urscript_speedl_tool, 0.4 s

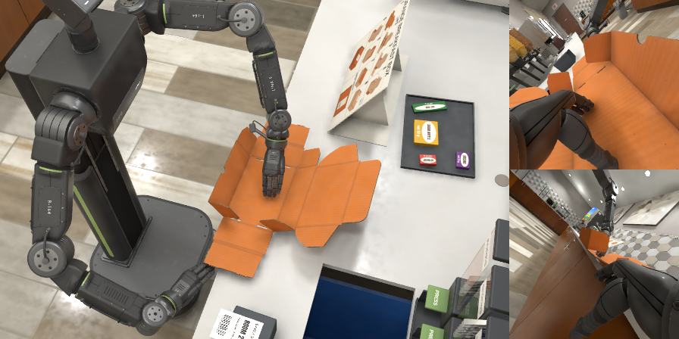R -210 1468 631, 32 85 42, 51 -53 68, 81, tips 13 -11 103, 18 87 105, 4 89 106, -11 90 102, -24 88 86. L -2 1420 930, 0 100 -3, 18 3 98, 81, tips 13 10 103, 18 -89 104, 3 -90 106, -11 -90 102, -24 -88 86. Base. Camera 2323, -3 83 56, 100 3 0

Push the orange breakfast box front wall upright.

speedl(in_tool([0.007, 0.120, -0.098, 0.00, 0.08, -0.10]), a=5) # right
rq_move(0) # right
set_thumb([0.000, 0.000, 0.000]) # right
set_index([0.000, 0.000, 0.000]) # right
set_middle([0.000, 0.001, -0.002]) # right
set_ring([0.000, 0.000, 0.000]) # right
set_little([0.000, 0.000, 0.000]) # right
speedl(in_tool([0.000, 0.000, 0.000, 0.00, 0.00, 0.00]), a=5) # left
rq_move(0) # left
set_thumb([0.000, 0.000, 0.000]) # left
set_index([0.000, 0.000, 0.000]) # left
set_middle([0.000, 0.000, 0.000]) # left
set_ring([0.000, 0.000, 0.000]) # left
set_little([0.000, 0.000, 0.000]) # left
set_base([0.000, 0.000, 0.000])
